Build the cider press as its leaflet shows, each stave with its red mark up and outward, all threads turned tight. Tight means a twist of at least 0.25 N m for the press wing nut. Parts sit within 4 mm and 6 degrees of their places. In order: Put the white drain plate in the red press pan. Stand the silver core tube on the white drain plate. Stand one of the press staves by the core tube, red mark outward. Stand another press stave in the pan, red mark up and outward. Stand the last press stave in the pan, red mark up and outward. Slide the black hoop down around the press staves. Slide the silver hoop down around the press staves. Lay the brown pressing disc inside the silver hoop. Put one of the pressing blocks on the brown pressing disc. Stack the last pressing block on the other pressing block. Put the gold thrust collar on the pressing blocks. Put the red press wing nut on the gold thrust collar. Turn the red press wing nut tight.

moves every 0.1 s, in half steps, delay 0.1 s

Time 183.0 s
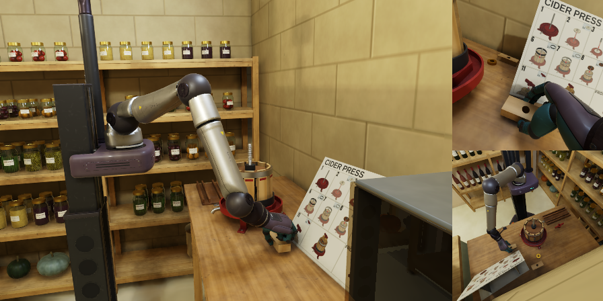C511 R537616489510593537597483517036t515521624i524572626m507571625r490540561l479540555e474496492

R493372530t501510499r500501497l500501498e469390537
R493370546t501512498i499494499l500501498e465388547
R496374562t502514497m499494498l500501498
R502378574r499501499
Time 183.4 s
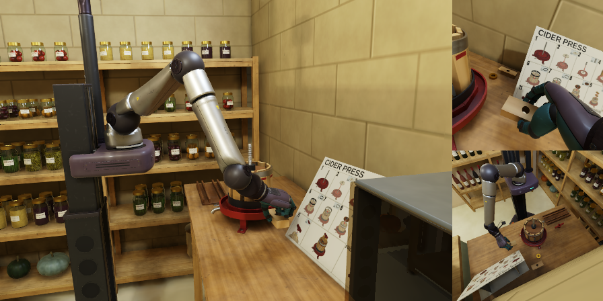C511 R537595494510593536597483517036t515520625i523571625m507571625r490541557l478541552e468477500

R506384584i500493499r499501499
R509390590500498500500
R513396596r500501499
R513400598
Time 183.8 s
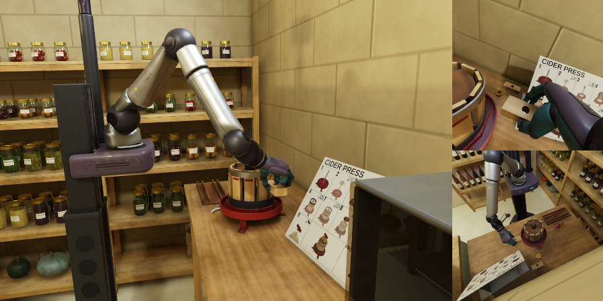C511 R538575508510593536597483517036t516520624i524572626m506571625r490542557l478542551e462461513

R509402602
R503404604
R487406606
R469412601500498500500
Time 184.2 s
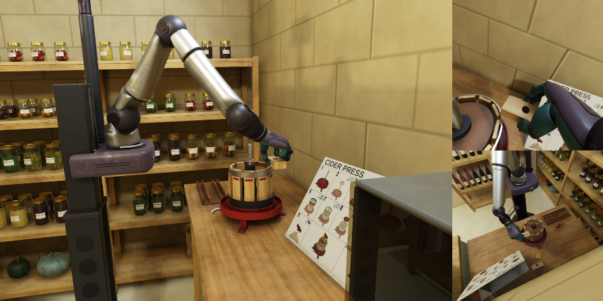C511 R540558526510593536597483517036t516520624i524571626m506571625r490542556l478542551e452450525

R441418592
R420430580
R404450563
R407474545
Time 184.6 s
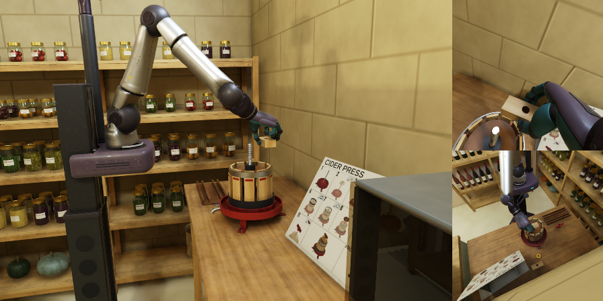C511 R530544542510593536597483518036t516520624i524571626m506571625r490542556l478542551e435441534

R435502526
R468518511
R490520502
hold
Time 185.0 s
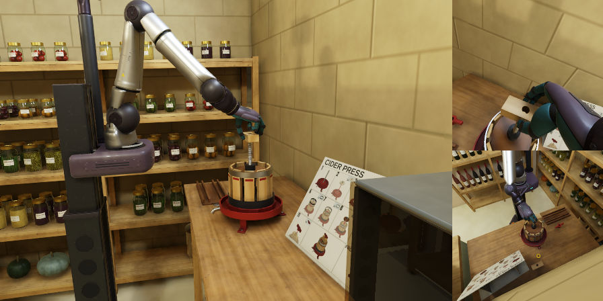C511 R520545547510593536597483518036t516520624i524571626m506571625r490542556l478542551e430439535

hold
hold
R498506498502500502500
R498518496504500504500
R500546496e541514479
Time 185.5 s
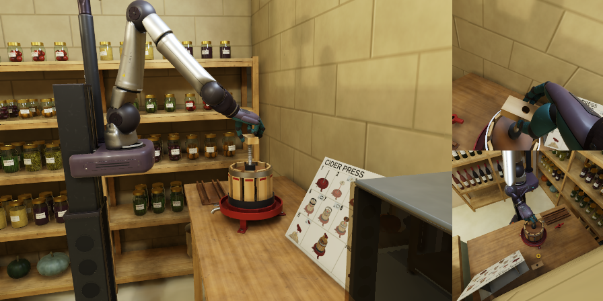C511 R520546547509593537597483518036t516520624i524571626m506571625r490542556l478542551e432440535

R500568496
R498586498
R498588498
R496572500
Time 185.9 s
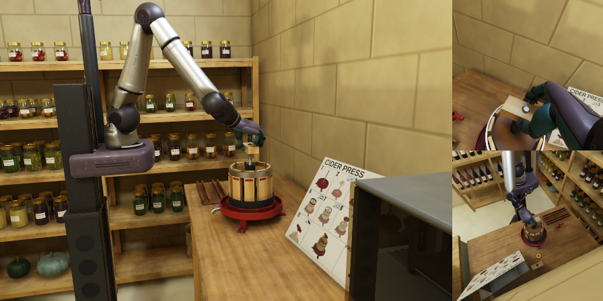C511 R520558546508592538597484518036t516520624i524571626m506571625r490542556l478542551e443444530

R496550500
R496524500
hold
hold
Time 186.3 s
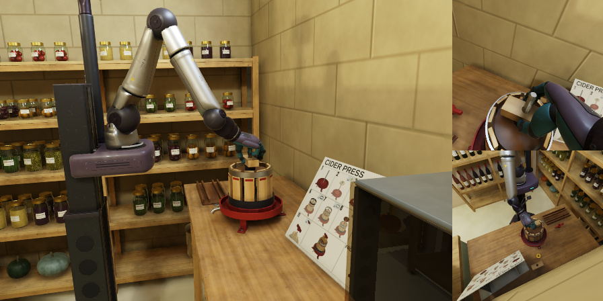C511 R520567546508592538597484518036t516520624i524571626m506571625r490542556l478542551e449447528

hold
R498500500t501510498i499495499m500496499
Rt500504500i500498500m500498500
Rt500499500i500501500m500501500
Rt500497500i500503500m500503500
Rt500495500i500505500m500505500
Rt500492500i500509500m500508500r500500503l501498502
